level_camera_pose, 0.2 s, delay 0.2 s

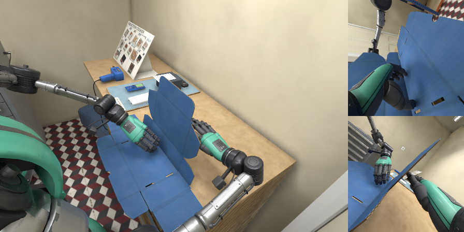R 115 495 451, -35 80 49, -48 -60 64, 27, tips 55 105 73, 26 141 100, 4 153 102, -18 145 97, -40 122 85. L -69 549 517, 50 80 33, -60 5 80, 70, tips 14 -4 124, 21 -89 125, 4 -89 125, -12 -90 122, -28 -92 108. Base. Camera 1366, 5 61 79, 100 -7 0
R529624363465580549452440564027t500500500i500500500m500500500r500500500l500500500 L483637379550580533440505580070t500500500i500500500m500500500r500500500l500500500 B500500500

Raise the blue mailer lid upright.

R522624359463580548451440563030t504498501i500502497 L482640379549581532440505580070t510497501i504495501
